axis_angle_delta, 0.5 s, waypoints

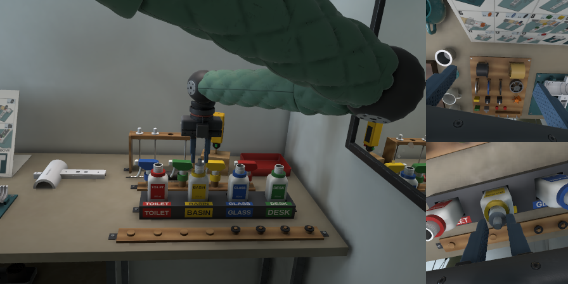R 691 -383 974, 0 0 -100, 18 -98 0, 26. L 717 569 1107, 0 0 -100, 0 -100 0, 110. Base. Camera -257 -467 1383, 93 5 -35, 8 -99 7

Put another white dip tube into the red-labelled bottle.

right position: 4.2 4.1 3.5; rotation: -0.06 -1.00 0.03 0.1; gripper: 3.0
left position: 0.0 0.0 0.0; rotation: 0.69 0.72 0.07 0.1
base: 0.0 0.0 0.0
